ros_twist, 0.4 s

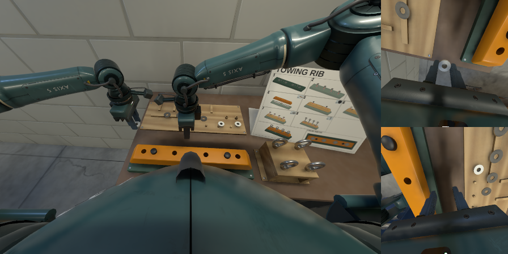R 388 14 951, 0 1 -100, 100 1 0, 40. L 430 220 946, 1 0 -100, -100 6 -1, 28. Base. Head 0 52. Camera 104 0 1337, 62 0 -79, 0 -100 0

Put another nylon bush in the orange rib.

right_twist: {linear: {x: 0.133, y: -0.202, z: -0.061}, angular: {x: 0.00, y: 0.00, z: 0.14}}
right_gripper: {position: 0.040}
left_twist: {linear: {x: -0.162, y: -0.024, z: 0.042}, angular: {x: 0.00, y: 0.00, z: 0.00}}
left_gripper: {position: 0.020}
cmd_vel: {linear: {x: 0.000, y: 0.000}, angular: {z: 0.000}}
head: {pan: 0.00, tilt: 0.00}
